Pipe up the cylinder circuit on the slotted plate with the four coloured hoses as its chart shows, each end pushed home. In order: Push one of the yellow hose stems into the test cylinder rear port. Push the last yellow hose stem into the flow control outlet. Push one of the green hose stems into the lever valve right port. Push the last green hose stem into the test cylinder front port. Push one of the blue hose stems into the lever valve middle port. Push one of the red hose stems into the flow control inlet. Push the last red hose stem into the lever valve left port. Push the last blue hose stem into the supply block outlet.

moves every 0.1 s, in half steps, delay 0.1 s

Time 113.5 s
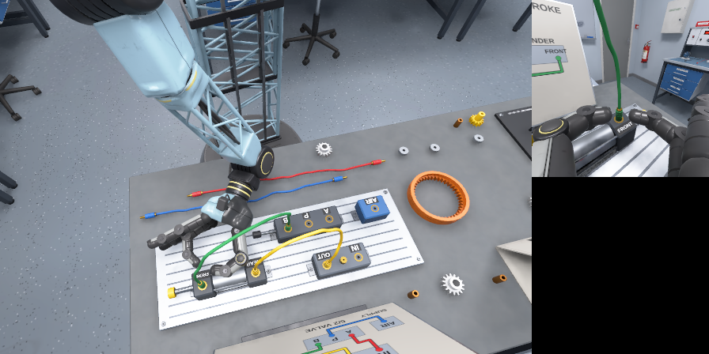C560 R463670291463522410407500537024t500475658i530622659m500523660r470624657e449546349

R538494570521496494500
R549496582531494492500
R554496587535496491500
R558498587537500491500
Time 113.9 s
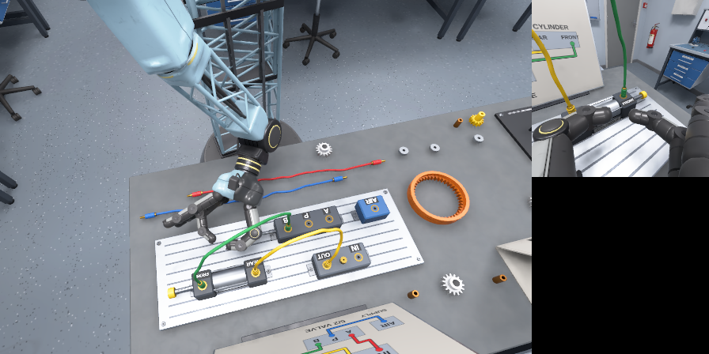C560 R473669308468542415406497534024t500475658i530622659m500523660r470624657e450535351

R563500583537504491500
R564502579537508491500
R566506575537512491500
R566506569535516489500
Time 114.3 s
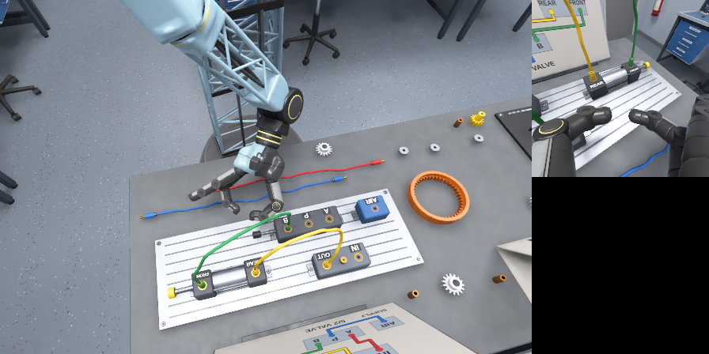C560 R485670323468562428407495537024t500475658i530622659m500523660r470624657e452529351

R567510562535518489500
R566512558532520488500
R567512552530522488500e509502496
R566514546530524488500
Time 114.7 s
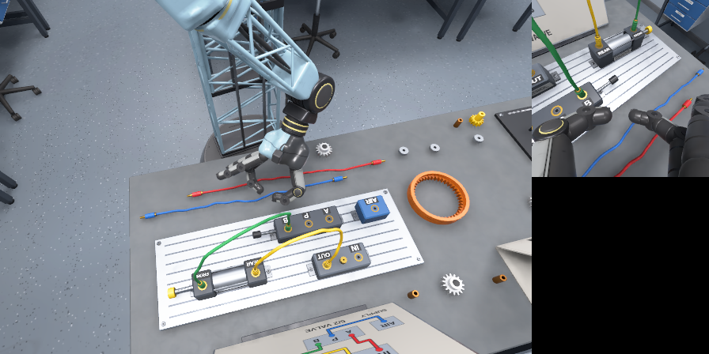C560 R501673338465580451413492549024t500475658i530622659m500523660r470624657e458526351

R563516541528526486500
R564516536526526485500
R561516533524528485500
R559518531524528485500e497536494
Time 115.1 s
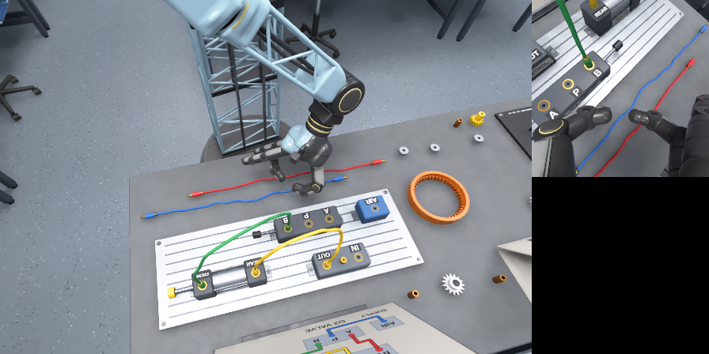C560 R512676346466589471422490561024t500475658i530622659m500523660r470624657e459528350

R558518527522530486500e489542494
R558518525519530484500
R556516524517530482500
R553514522517530482500
